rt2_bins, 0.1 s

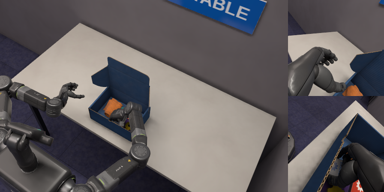R 532 -20 826, -7 -6 -100, -10 99 -6, 32, tips 15 14 124, 15 80 126, 6 44 67, -10 40 60, -21 40 54. L 485 193 1054, 75 -32 -57, -40 -92 0, 66, tips 15 -6 125, 21 -87 126, 4 -87 126, -13 -88 122, -27 -90 109. Base. Camera -141 -565 2297, 52 29 -81, 54 -84 4

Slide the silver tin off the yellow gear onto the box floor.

0 128 128 128 129 129 128 209 128 128 128 128 128 128 128 128 127 128 128 128 128 129 127 128 128 128 128 128 128 78 128 128 128 128 128 128 128 128 128 128 128 128 128 128 128 128 128 128
